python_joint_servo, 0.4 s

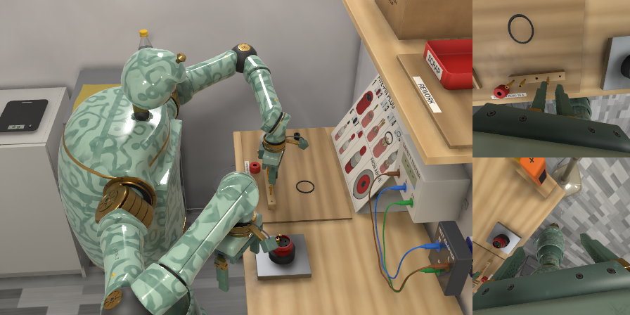R joints 135 77 -96 128 -117 137 -148, 334 -334 312, 0 0 -100, -50 -87 0, 110. L joints 104 47 -106 122 115 -93 90, 408 187 111, 0 0 -100, -22 -98 1, 18. Torso joints 305. Base. Camera 386 -1090 1216, -6 78 -63, 100 6 -2
right.servo_j([2.360, 1.342, -1.684, 2.230, -2.036, 2.396, -2.575])
right.gripper.move(0.110)
left.servo_j([1.815, 0.825, -1.842, 2.129, 2.013, -1.629, 1.568])
left.gripper.move(0.018)
torso.move(0.305)
base.move(0.000, 0.000, 0.000)

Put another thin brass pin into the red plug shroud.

right.servo_j([2.360, 1.341, -1.684, 2.231, -2.037, 2.397, -2.574])
left.servo_j([1.786, 0.836, -1.848, 2.122, 1.982, -1.621, 1.528])
